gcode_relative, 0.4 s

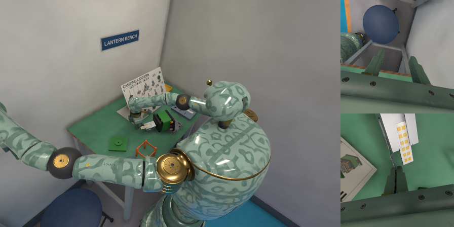R 545 36 36, -7 -8 -99, -97 25 4, 1. L 521 613 255, 0 0 -100, 97 25 0, 54. Base. Camera -75 497 923, 47 -57 -67, -63 -75 20

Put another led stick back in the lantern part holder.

T1 G91 G1 X1.0 Y0.6 Z24.9 A0.0 B0.1 C16.6 S0.0
